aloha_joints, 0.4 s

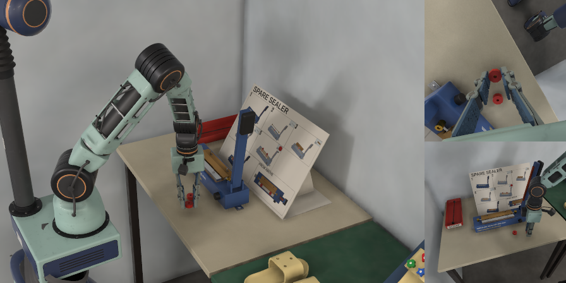R joints 29 35 50 127 -47 37 -14, 399 85 845, 1 0 -100, -93 37 -1, 25. Torso joints 331. Camera -348 -1347 1979, 44 75 -50, 87 -50 0
[0.513, 0.613, 0.865, 2.223, -0.818, 0.649, -0.238, 0.18, 0.331]

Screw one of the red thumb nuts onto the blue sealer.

[0.682, 0.550, 1.140, 2.134, -0.671, 0.873, -0.634, 0.00, 0.332]
